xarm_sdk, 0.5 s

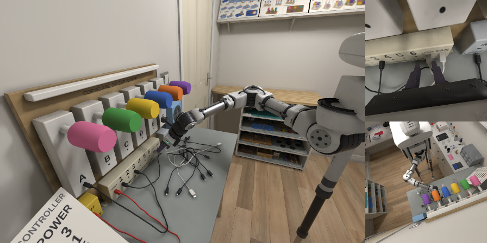R 885 14 914, 64 5 -76, 8 -100 0, 29. Base. Camera 503 604 1391, 36 -83 -43, -92 -39 -2
arm.set_servo_cartesian([885.2, 14.1, 913.6, -180.0, -40.1, 4.6])
arm.set_gripper_position(223)
base.move(0.0, 0.0, 0.0)

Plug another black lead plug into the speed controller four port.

arm.set_servo_cartesian([838.1, 55.5, 921.2, -179.9, -39.0, 35.7])
arm.set_gripper_position(200)
